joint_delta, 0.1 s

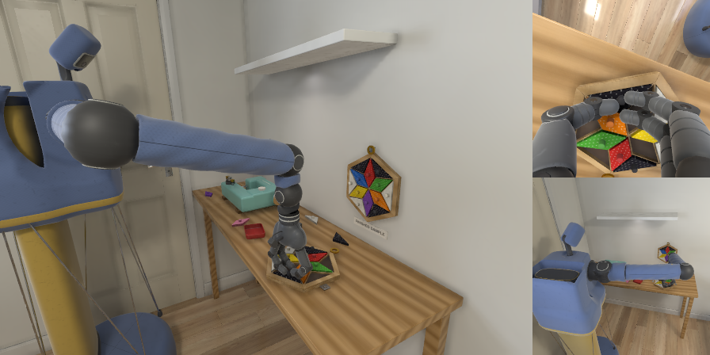R joints 108 85 -123 97 -73 1 -1, 573 -743 843, 3 4 -100, -22 98 3, 4, tips 0 -15 159, 15 14 161, -15 8 159. Torso joints 709. Base. Camera 162 -1351 1355, 47 84 -27, 87 -50 -4

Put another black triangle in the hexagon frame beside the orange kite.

R500500500500500500500508t500495500i500505500m500505500 B500500500
